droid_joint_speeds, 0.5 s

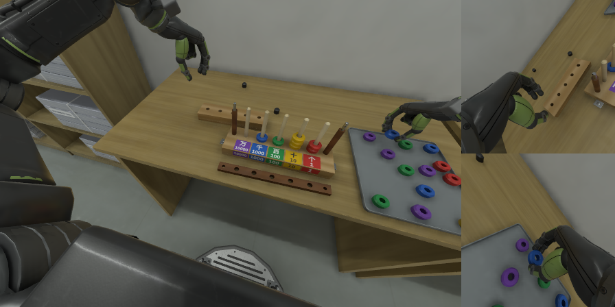R joints 82 58 -70 74 89 -64 -11, 601 -363 856, 1 1 -100, 90 43 2, 28, tips 15 24 124, 24 66 125, 6 68 125, -10 40 62, -21 40 56. L joints 113 59 -87 98 94 -73 17, 516 252 1001, 2 -1 -100, -91 42 -3, 32, tips 15 -23 124, 24 -70 125, 6 -71 126, -10 -40 66, -21 -40 59. Torso joints 259. Base. Camera 95 21 1221, 60 18 -78, 29 -96 0

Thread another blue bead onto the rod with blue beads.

[0.18, -0.10, 0.06, 0.44, -0.13, -0.25, 0.49, 0.86, 0.001, 0.007, -0.002, 0.000, -0.003, 0.001, 0.000, -0.002, 0.000, 0.000, 0.000, -0.005, -0.002, 0.001, -0.006, 0.00, 0.00, 0.00, 0.00, 0.00, 0.00, 0.00, 0.67, 0.000, 0.000, 0.000, 0.000, 0.000, 0.000, 0.000, 0.000, 0.000, 0.000, 0.000, 0.000, 0.000, 0.000, 0.000, 0.000, 0.000, 0.000, 0.000]
